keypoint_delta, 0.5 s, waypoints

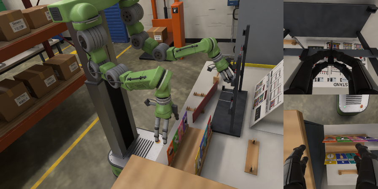R 5 629 633, 0 100 0, 46 0 89, 126, tips 18 -74 147, 18 74 147, -18 74 147, -18 -74 147. L 421 671 997, 51 82 -26, 46 -1 89, 0, tips 19 8 144, 18 -5 143, -18 -14 146, -18 15 146. Base. Camera 863, -10 56 82, 99 17 0

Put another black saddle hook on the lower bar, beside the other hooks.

R500500500 L512501494480515510480515510t500499499i500502499m500511496r500488496 B500500500
